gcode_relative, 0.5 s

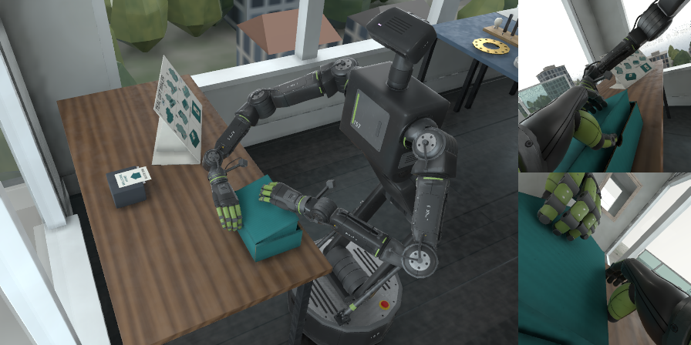R 548 -34 53, 3 42 -91, 6 90 42, 55, tips 15 12 124, 21 82 126, 4 82 125, -12 82 121, -28 84 109. L 398 -35 109, 7 -60 -79, -56 64 -53, 56, tips 14 -11 124, 21 -82 125, 4 -83 126, -12 -82 122, -28 -85 109. Base. Camera 921 853 1134, -34 -66 -66, -90 43 3

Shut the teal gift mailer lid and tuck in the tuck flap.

T1 G91 G1 X0.2 Y-0.2 Z0.0 A0.0 B0.0 C0.0 S53.6
T1 M100 (thumb) 0.7 0.9 -0.5
T2 G91 G1 X-5.2 Y-1.3 Z6.3 A14.3 B4.9 C9.8 S41.4
T2 M100 (thumb) 1.6 -0.7 -0.5
T2 M100 (middle) -1.0 0.7 -0.3
